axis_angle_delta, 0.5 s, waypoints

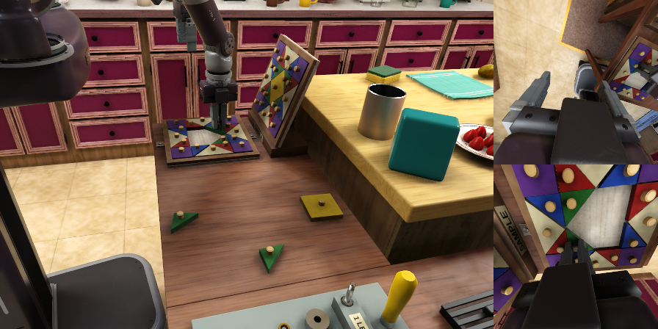R 459 30 36, -1 -1 -100, -100 9 0, 12. L 450 283 196, 1 0 -100, 0 -100 0, 94. Base. Camera 132 -820 502, 37 74 -55, 91 -42 5

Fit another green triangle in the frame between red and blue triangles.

right position: 0.0 -0.1 -0.1; rotation: 0.57 -0.80 0.18 0.1; gripper: 2.7
base: 0.0 0.0 0.0
